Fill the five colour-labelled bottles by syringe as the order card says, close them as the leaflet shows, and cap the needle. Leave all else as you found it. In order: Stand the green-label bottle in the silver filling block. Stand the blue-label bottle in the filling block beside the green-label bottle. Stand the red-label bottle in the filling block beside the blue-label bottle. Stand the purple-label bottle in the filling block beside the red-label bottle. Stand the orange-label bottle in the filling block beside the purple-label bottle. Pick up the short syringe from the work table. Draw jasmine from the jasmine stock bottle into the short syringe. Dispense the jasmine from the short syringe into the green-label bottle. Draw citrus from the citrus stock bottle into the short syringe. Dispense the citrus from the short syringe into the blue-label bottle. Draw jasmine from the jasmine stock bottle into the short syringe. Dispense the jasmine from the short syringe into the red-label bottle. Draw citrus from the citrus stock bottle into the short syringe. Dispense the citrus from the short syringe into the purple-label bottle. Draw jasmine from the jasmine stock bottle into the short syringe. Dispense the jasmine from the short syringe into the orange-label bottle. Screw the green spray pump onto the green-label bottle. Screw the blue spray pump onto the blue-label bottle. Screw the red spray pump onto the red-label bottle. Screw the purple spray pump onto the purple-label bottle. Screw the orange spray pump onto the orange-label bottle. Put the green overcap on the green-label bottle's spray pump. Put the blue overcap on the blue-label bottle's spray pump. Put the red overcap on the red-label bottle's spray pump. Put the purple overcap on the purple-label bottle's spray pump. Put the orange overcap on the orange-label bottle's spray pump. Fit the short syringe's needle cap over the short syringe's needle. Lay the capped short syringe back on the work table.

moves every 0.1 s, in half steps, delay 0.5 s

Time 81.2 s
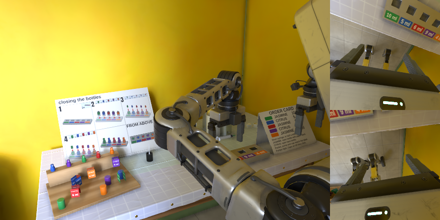C518 R625594460500600500586500551110e690536427 L548597442500600500586500551110e503556388

hold
R500498500 L500498500
R500490500e500490500 L500490500e500490500
R500480500e500478500 L500480500e500478500
R500470500e500468500 L500470500e500470500
R500462500e500462500 L500462500e500464500
R500454500e500458500 L500454500e500456500
R500446500e499454497 L500448500e503452499
R500452500e499456497 L500452500e503456499
R500460500e500460500 L500458500e500460500
R500462500e500460500 L500460500e500460500
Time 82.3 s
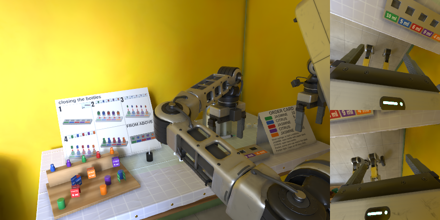C518 R625590460500600500586500551110e689532427 L548592442500600500586500551110e503552388

R500462500e500462500 L500464500e500462500
R500464500e500464500 L500466500e500464500
R500464500e500464500 L500464500e500464500
R500464500e500462500 L500464500e500464500
R500464500e500462500 L500464500e500462500
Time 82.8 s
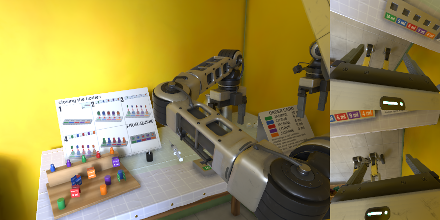C518 R625577460500600500586500551110e689521426 L548580442500600500586500551110e504540388

R500464500e501462503 L500464500e500462500
R500456500e500458500 L500456500e500458500
R500456500e500458500 L500456500e500458500
R500458500e500460500 L500458500e500458500
R500460500e500460500 L500460500e500460500
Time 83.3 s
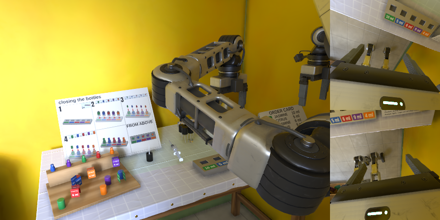C518 R625567460500600500586500551110e689510426 L548569442500600500586500551110e504530388

R500460500e500460500 L500460500e500460500
R500462500e500460500 L500462500e500460500
R500464500e500460500 L500464500e500462500
R500462500e500460500 L500462500e500462500
R500460500e500460500 L500460500e500460500
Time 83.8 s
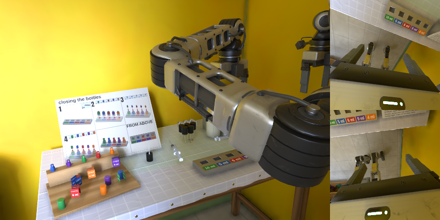C518 R625555460500600500586500551110e689499426 L548558442500600500586500551110e503519388

R500460500e500460500 L500460500e500460500
R500462500e500462500 L500462500e500462500
R500468500e501464503 L500468500e498466499
R500478500e501470503 L500478500e497472501
R500488500e501482503 L500488500e497482501
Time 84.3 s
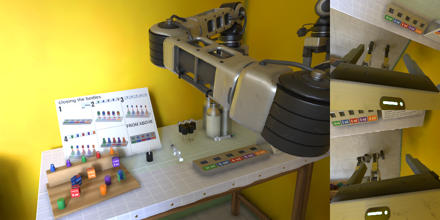C518 R625545460500600500586500551110e689488426 L548547442500600500586500551110e503508388

R500496500
hold
hold
hold
hold
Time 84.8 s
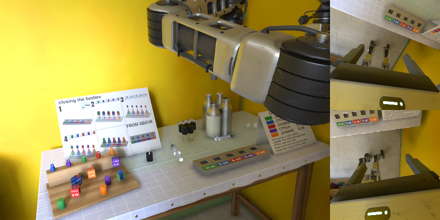C518 R625536460500600500586500551110e689478427 L548538442500600500586500551110e503498388

hold
R504502505502498501500
R513506513503494502500
R524510521505488503500
R533518530507482505500e529536493
R538526536508478506500e533546491
R541534540510472507500e536560493
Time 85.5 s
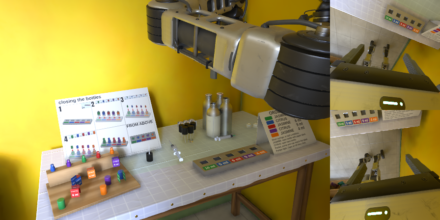C518 R625535460500600500586500551110e690478427 L548538442500600500586500551110e503497388

R539546542511466505500e536574498
R535556541512460503500e528582502
R525566539513454502500e521592505
R508572537516448501500e510596510
R490578532517442500500e497602515
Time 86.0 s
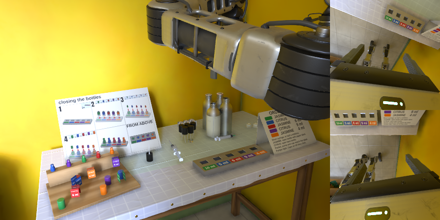C518 R632539467495600505579501561110e696486426 L548538442500600500586500551110e503498388

R471578528516438499500e485602521
R453574523517434497500e474600524
R435564521521432495500e461590529
R427558515522434493500e454578529
R419546512522436493500e448566530
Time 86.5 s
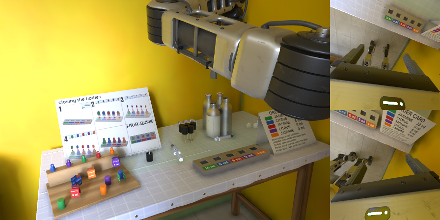C518 R639557478487598514543493590110e703516427 L548538442500600500586500551110e503497388

R415534507522442493500
R419522505522448493500
R428514502519454494500
R442508499516464494500
R458504498512474496500
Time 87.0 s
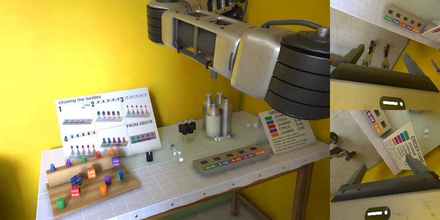C518 R626574484481596520488478597110e695536433 L548538442500600500586500551110e503497388

R475502497507484497500
hold
hold
hold
R500500500
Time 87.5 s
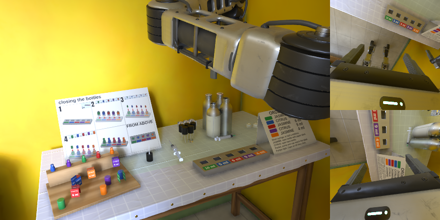C518 R605580485476593527445464575110e681547440 L548538442500600500586500551110e503497388

hold
B508500497
B522500493
B537500488
B548499484
B554499482
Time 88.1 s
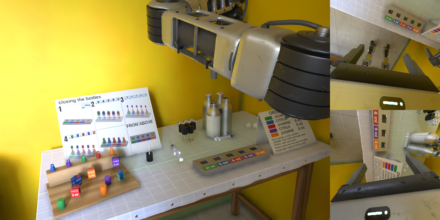C518 R602580485476593528439463570110e679548441 L548538442500600500586500551110e503497388

B555499482
B549499484
B538499487
B523500492
B509500495
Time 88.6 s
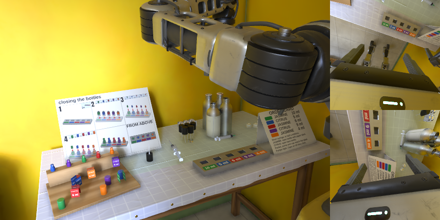C518 R600580497477593529442463572110e675548450 L545538456500600500588500548110e498497404

B503500488
B507500472
R503502502 B513500455
L501502506 B518499443
B521499436
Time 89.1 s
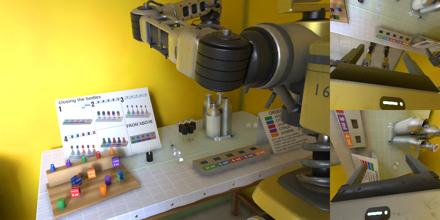C518 R597581518478593530446463575110e670548467 L539538480500600500590500543110e490497430

R501498498 L503500499 B521499436
B519499442
B515499453
B510500468
R498500499 B504500486
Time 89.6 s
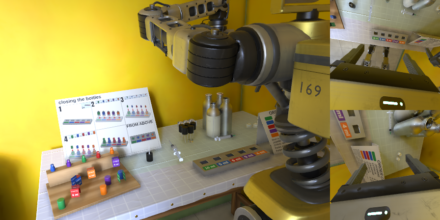C518 R612581519482593533456463582110e678548460 L550538489500600500595500531110e495497446

R497500501 L496498499
R497500501
hold
hold
L481514489498498499496
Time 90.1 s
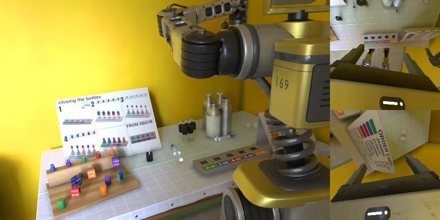C518 R636581519489593535472463589110e689548448 L570538502500600500599500512110e506497470

L457528478496494499490
L437542469492492497500
L427550462491492496494
L423554457491490496500
L423554457491490499494
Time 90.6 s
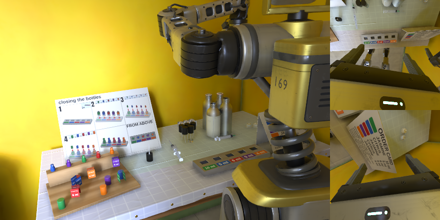C518 R636581519489593536473463589110e689548448 L570538502500600500599500512110e506497470

L422554459491490499500
L422554459491490496494
L422554459491490496500
L422552459489492498494
L422552459489492498500e439522434
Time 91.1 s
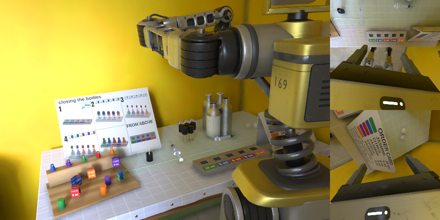C518 R636581519489593536473463589110e689548448 L553549493503600494598498519094e487505465

L422554459492490497494e445516431
L422554459491490499500
L422552459489490498493
L422552459491490496500
L422554459492490497494
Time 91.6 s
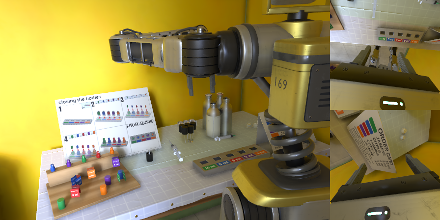C518 R636581519489593536473463589110e689548448 L531564482507599486596498528076e467515451

L422554459491492499500
L421554460491492499494
L421554460492490497500
L422552459492490497494
L422552459491490499500
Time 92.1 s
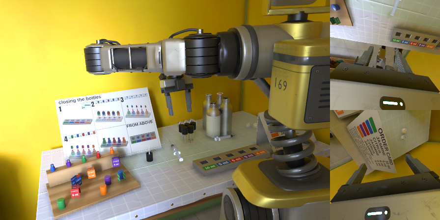C518 R636581519489593536473463589110e689549448 L510579471511597479593497537063e453520431

L423552460491490499494
L422552461492490497500
L425552461492492497497
L439542468494494498500
L455528477496494499500
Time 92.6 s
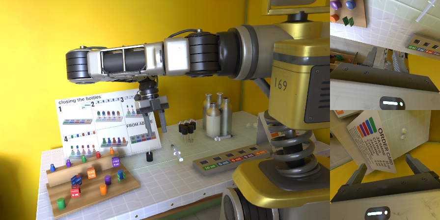C518 R636581519489593536473463589110e689549448 L488593459516595472589498545045e448522412

L477514487
L493506495
hold
hold
L484508491
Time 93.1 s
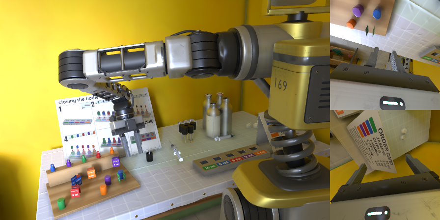C518 R636581519489593536473463589110e689549448 L467608448522592466585499553036e447523404

L468516483
L463526477498502499500
L468536480
L481546489
L494548498502500501492e503510521
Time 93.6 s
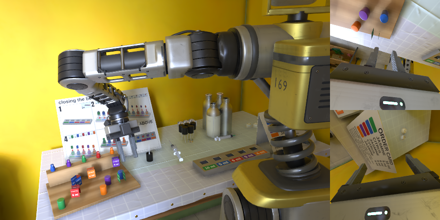C518 R636581519489593536473463589110e689549448 L465609447522592466584500554036e447523404

L500542500e503510524
L499532502
L500518500
hold
hold
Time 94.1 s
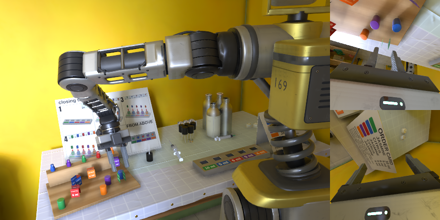C518 R636581519489593536473463589110e689549448 L458617442522591465585500553036e447524404

L500500500500500500485
L500500500
hold
hold
hold
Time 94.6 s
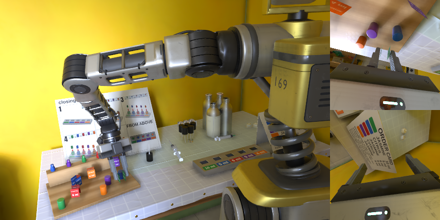C518 R636581519489593536473463589110e689548448 L458625443522591466585500553028e448526408

L500500500500500500504
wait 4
L500474500
L500444500
L503424502500498500500
L512422503499494502500
L540442515501480503500
L570468526501464503500
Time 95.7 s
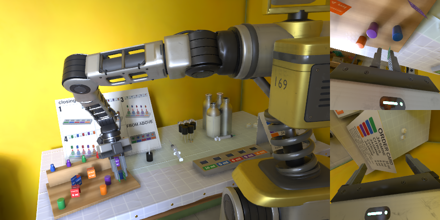C518 R636581519489593536473463589110e689548448 L458624442522591466585500553020e448526408

L587488533503456502500
L592498536505452503500
L592500536504452505500
L592500536504452505500
L592502536503450502500
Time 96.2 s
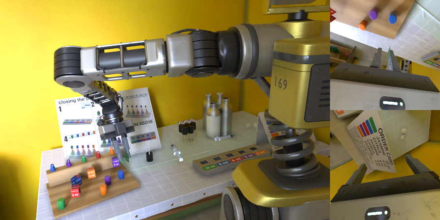C518 R636581519489593536473463589110e689548448 L464607445523592469579501562020e447520400

L592502536503450499500
L592500536504450498500e506512538
L592500536502452497500e507510546
L592500536501452496500
L590500535500450493500
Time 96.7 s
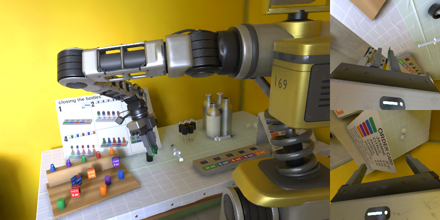C518 R636581519489593536473463589110e689548448 L489606454530594484544501590020e447522403

L590500535500450493500
L588502534502452494500
L581514531502456494500
L567528526499462494500
L539542517499478497500
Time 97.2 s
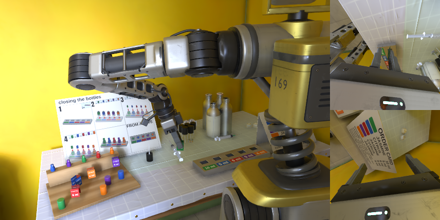C518 R636581519489593536473463589110e689548448 L514606464535594501500499600020e449525414

L513546506501492498500
L500530500
hold
hold
hold
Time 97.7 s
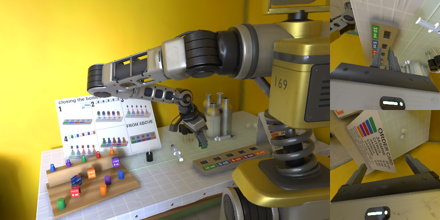C518 R636581519489593536473463589110e689548448 L535611473537592515462500593020e455535429

L498514499
L497528498
L497530498
L497524501
L500514500
L500504500
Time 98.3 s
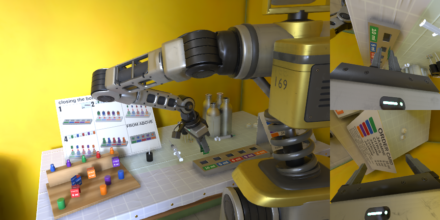C518 R636581519489593536473463589110e689548448 L535616473537591516460500592020e457539430

hold
hold
L500512500
L500522500500500500514
L500516500
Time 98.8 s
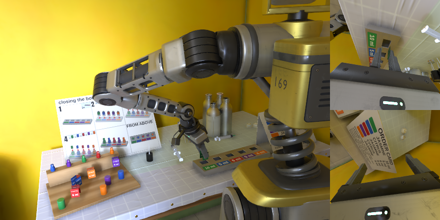C518 R636581519489593536473463589110e689548448 L535622473537591516460500592020e458541431

L500506500
hold
L500496500
L500472500e494484501
L500446500e487470498
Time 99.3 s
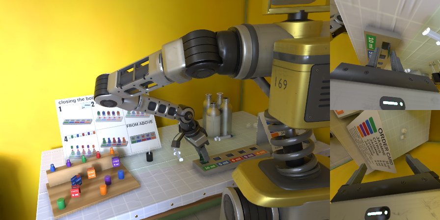C518 R636581519489593536473463589110e689548448 L535625473537591516461500592034e459543431

L497424498501502503500e483462493
L486416495501506503503e479454485
L460426487499514504500e470452462
L430448479498520506500e466452440
L410474472499520504500e469456425
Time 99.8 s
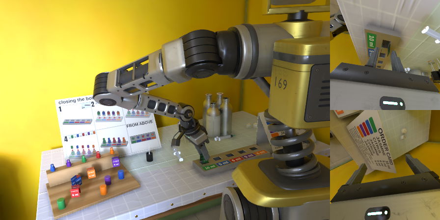C518 R636581519489593536473463589110e689548448 L535621473537591516460500592034e458542431

L399492470499520504500
L395502469501520506500
L395502469501520506503
L393502468498520506500
L395500469498520506500
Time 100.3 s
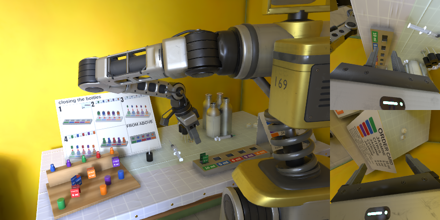C518 R636581519489593536473463589110e689548448 L523603469535593512471498596037e452529423

L395500469499520504500
L393502468501522506500
L393502468500522507500
L395500469498520506503
L395500469498520506500
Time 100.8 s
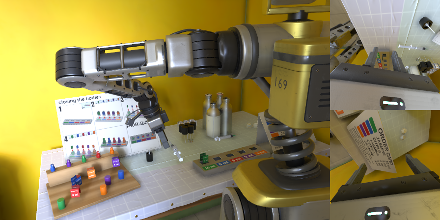C518 R636581519489593536473463589110e689548448 L495603461532594506489497599040e447521401

L395502469501520506500
L395502469501520506500
L393500468498520506500
L395500469498520506500
L397504470500520507503
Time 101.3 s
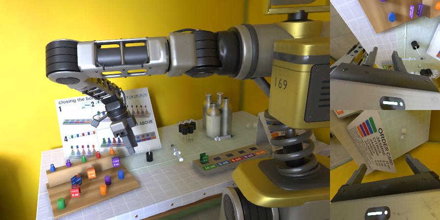C518 R636581519489593536473463589110e689548448 L466603452529596500508497600043e447516390

L398518472500522507500
L409532474499522504500
L438544482499518504500
L468548490499514504500
L488532497
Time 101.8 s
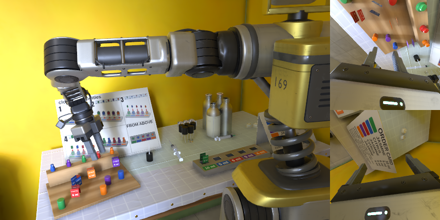C518 R636581519489593536473463589110e689548448 L434603443523597495528498596044e448515388

L496512499499502502500
hold
hold
L500516500
L499534497500502500500
